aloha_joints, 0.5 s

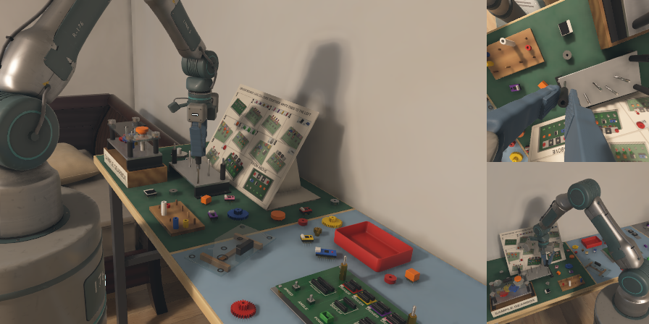R joints -54 36 101 0 42 66, 359 456 930, 1 1 -100, 20 98 1, 15. Torso joints 199. Base. Camera 355 -786 1363, 10 93 -35, 100 -9 5
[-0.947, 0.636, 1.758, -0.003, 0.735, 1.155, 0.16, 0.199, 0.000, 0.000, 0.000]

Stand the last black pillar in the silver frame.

[-0.948, 0.715, 1.768, -0.004, 0.647, 1.156, 0.10, 0.199, 0.000, 0.000, 0.000]
